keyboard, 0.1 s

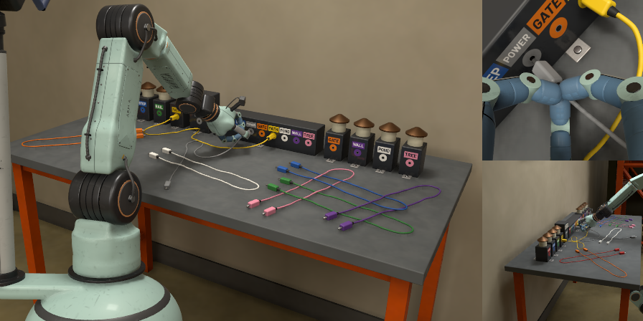R 17 543 1565, 61 62 49, -12 69 -72, 0, tips 0 -9 131, 8 1 134, -7 2 134. Base. Camera 582, 1 37 93, 100 -2 0

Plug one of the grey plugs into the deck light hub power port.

> d1 w2 z12
